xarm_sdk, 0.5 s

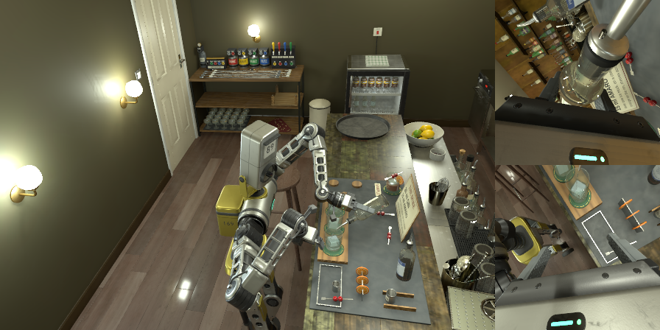R 277 -232 222, 18 46 -87, 93 -36 0, 110. L 517 13 181, 96 -18 -23, -6 67 -74, 55. Base. Camera 361 -1300 1249, -22 82 -54, 98 20 -8
right.set_servo_cartesian([276.6, -232.1, 222.0, 179.8, -29.7, 68.9])
right.set_gripper_position(850)
left.set_servo_cartesian([517.0, 12.9, 180.6, -107.6, 39.4, -111.9])
left.set_gripper_position(427)
base.move(0.0, 0.0, 0.0)

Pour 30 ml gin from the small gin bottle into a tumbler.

right.set_servo_cartesian([276.1, -232.2, 222.1, 179.8, -29.7, 68.9])
left.set_servo_cartesian([525.9, 18.4, 135.8, -121.7, 22.1, -119.1])
left.set_gripper_position(347)
